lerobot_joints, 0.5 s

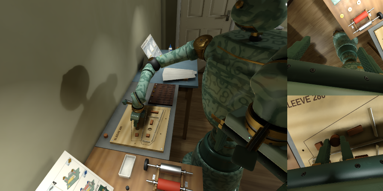R joints 63 46 -77 96 85 -98 121, 493 -269 66, 14 -11 -98, -64 -77 0, 23. L joints 140 50 -113 97 160 -123 85, 451 291 443, 0 0 -100, 0 -100 0, 110. Torso joints 354. Base. Camera 678 357 762, -30 -74 -60, -90 43 -8
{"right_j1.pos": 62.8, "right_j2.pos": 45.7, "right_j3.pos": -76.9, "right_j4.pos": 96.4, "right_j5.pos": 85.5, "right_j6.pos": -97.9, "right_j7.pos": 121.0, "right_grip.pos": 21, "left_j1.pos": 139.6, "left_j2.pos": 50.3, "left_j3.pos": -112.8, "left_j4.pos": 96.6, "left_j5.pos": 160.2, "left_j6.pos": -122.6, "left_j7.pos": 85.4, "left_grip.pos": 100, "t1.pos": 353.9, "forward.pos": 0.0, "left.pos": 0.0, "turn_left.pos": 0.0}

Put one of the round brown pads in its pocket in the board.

{"right_j1.pos": 61.8, "right_j2.pos": 45.1, "right_j3.pos": -77.2, "right_j4.pos": 96.2, "right_j5.pos": 84.2, "right_j6.pos": -97.0, "right_j7.pos": 121.4, "right_grip.pos": 0, "left_j1.pos": 139.6, "left_j2.pos": 50.3, "left_j3.pos": -112.8, "left_j4.pos": 96.6, "left_j5.pos": 160.2, "left_j6.pos": -122.6, "left_j7.pos": 85.4, "left_grip.pos": 100, "t1.pos": 353.9, "forward.pos": 0.0, "left.pos": 0.0, "turn_left.pos": 0.0}
